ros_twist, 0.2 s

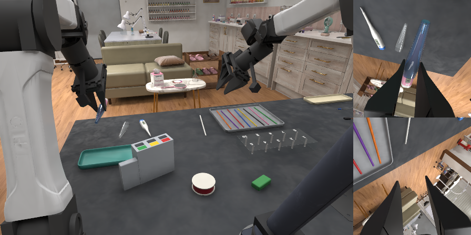R 509 -175 109, 50 54 -68, -16 83 54, 39. L 474 232 113, 36 -24 -90, 23 96 -16, 22. Camera -164 184 367, 87 -24 -43, -28 -96 -3

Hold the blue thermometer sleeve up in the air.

right_twist: {linear: {x: 0.028, y: 0.099, z: 0.037}, angular: {x: 0.43, y: -0.46, z: 0.24}}
right_gripper: {position: 0.039}
left_twist: {linear: {x: -0.059, y: -0.064, z: 0.035}, angular: {x: -0.28, y: -0.20, z: -0.57}}
left_gripper: {position: 0.018}
